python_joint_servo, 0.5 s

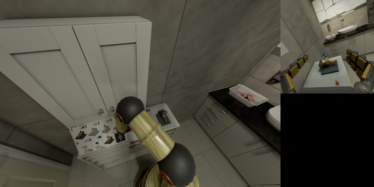R joints -43 29 34 102 -69 89 5, 487 73 235, 38 -92 -11, -89 -34 -31, 132. Torso joints 266. Camera 58 195 960, 71 -1 -70, -2 -100 0
arm.servo_j([-0.751, 0.510, 0.586, 1.785, -1.201, 1.550, 0.081])
arm.gripper.move(0.132)
torso.move(0.266)

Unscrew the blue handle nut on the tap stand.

arm.servo_j([-0.725, 0.446, 0.617, 1.858, -1.241, 1.499, 0.143])
arm.gripper.move(0.092)
